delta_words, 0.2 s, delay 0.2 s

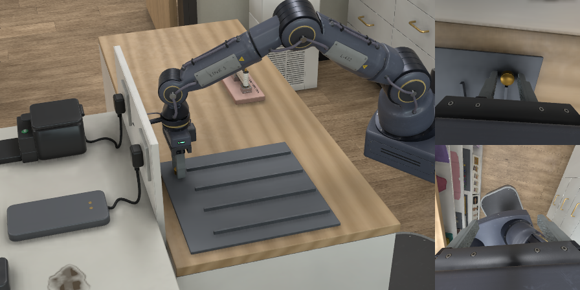R 533 719 1986, 0 100 0, 86 0 51, 110. L -119 978 1477, 0 100 0, -27 0 96, 37. Base. Camera 1000, -1 53 85, 100 2 0

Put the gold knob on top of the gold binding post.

R right 0 L up 1 tipaway 0 close 22 B500500500
